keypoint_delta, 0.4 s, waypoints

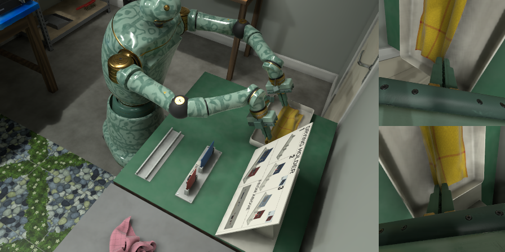R 395 995 838, 45 86 -24, 75 -51 -41, 2. L 508 995 1043, 45 86 -24, -76 51 40, 2. Base. Camera 1042, 5 75 66, 100 -6 0

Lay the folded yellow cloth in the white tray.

R494511502488505507483512510 L494511503489506507483513510 B500500500
